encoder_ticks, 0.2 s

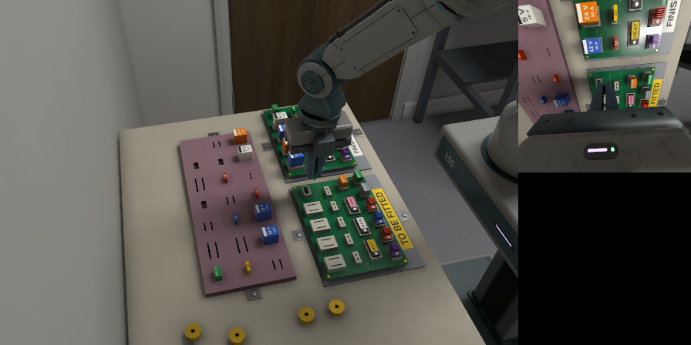R joints -33 35 -52 124 43 42 42, 464 -65 57, 0 0 -100, -100 0 0, 4. Torso joints 549. Base. Camera 711 566 730, -15 -69 -71, -98 22 0
1671,2449,1458,3454,2540,2521,2524,4,549,0,0,2048

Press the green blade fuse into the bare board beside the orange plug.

1632,2419,1449,3508,2536,2493,2535,0,549,0,0,2048
